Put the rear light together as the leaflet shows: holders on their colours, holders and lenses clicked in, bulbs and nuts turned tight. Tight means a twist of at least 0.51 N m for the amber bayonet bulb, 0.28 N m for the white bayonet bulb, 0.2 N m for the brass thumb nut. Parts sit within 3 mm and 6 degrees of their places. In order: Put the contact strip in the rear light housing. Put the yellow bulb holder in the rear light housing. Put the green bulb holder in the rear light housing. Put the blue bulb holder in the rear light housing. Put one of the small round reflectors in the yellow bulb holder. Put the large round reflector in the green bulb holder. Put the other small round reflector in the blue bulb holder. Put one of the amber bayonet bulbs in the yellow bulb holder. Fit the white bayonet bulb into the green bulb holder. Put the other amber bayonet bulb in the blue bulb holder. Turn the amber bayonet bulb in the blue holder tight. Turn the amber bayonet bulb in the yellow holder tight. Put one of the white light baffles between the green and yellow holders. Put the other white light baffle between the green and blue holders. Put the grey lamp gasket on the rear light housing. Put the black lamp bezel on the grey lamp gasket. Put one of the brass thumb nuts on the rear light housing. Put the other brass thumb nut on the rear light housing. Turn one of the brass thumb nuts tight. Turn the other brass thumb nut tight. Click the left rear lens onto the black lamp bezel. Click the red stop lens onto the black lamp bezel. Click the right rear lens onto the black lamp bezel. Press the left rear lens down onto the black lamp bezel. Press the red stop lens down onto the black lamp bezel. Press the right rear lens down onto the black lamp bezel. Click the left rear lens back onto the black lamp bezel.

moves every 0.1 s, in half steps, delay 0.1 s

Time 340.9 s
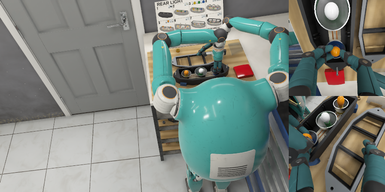C552 R564786536451574454435504576126t500424645i512574647m488574647e638729506 L570783516502600501505498600012t500513643i512483646m488486645e496717504

hold
R486520500t500523507 L499524501499516501500
L499524501499526501500
R486520500 L497524500500530500500
R486520500 L497524500500530500500
L497524500500520500500
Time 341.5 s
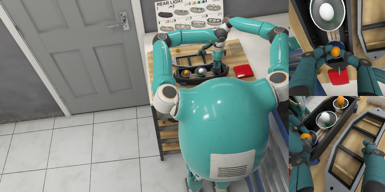C552 R564786536451574454435504576126t500424645i512574647m488574647e638729507 L570783516501600501519499598012t500513643i512483646m488486645e496717504

hold
hold
hold
L499524501499504501500
hold
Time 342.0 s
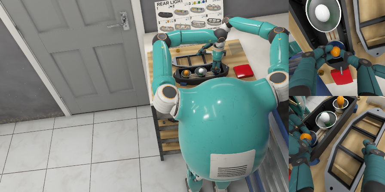C552 R564786536451574454435504576126t500424645i512574647m488574647e638729507 L570783516502600501526498597012t500513643i512483646m488486645e496717504

hold
R490514499 Lt500477489i500521492m500518493
R494508500 Lt500492497i500507498m500506498
R496504502 L499518501t500501500i500499500m500499500
R499500501e522490491 L499512501499504501500t500502500i500498500m500498500
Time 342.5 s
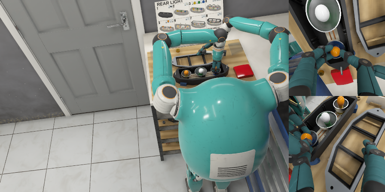C552 R564786536451574455435503576126t500428647i512574647m488574647e639728506 L570783516501600501526499597013t500514643i512482646m488485645e496717504

R502490507t500515504 L499506501t500503500i500498500m500498500
R506476511t500511503 L500500500499502501500t500505500i500497500m500496500
R513464518t500507502 L500500500t500508501i500496500m500494501
R521458522t500502500 L501502501t500511502m500494501
R522462518500502500500t500494498 Lt500510502m500496501
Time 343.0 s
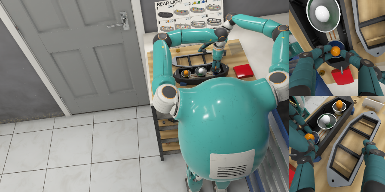C552 R566781538448575458437500578115t500442651i512574647m488574647e642725505 L570782516500600500528499596022t500518643i512478646m488480645e496717503

R517466514t500489497 L500502500t500509503
R510478507t500487496 L500488500t500508502
R499494501t500487496 L497470500499498501500t500505502
R479504499t500491497 L483458501499488501500t500499500
R456506497t500494498 L462458497499474501500t500496499
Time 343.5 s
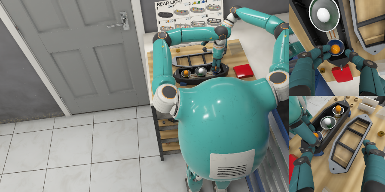C552 R570773541448575459438499578126t500431648i512574647m488574647e643722505 L570778516500600501527499596037t500530646i512476646m488477646e496714503

R432506494e455498516 L431474495499452499500t500495499
R413504493e441498516 L404494495500436500500
R402504493e430504517 L391504494499428501500
R402504493e426506515 L394502494499428501500
R405506490497500500500e423508512 L394504494499428501500
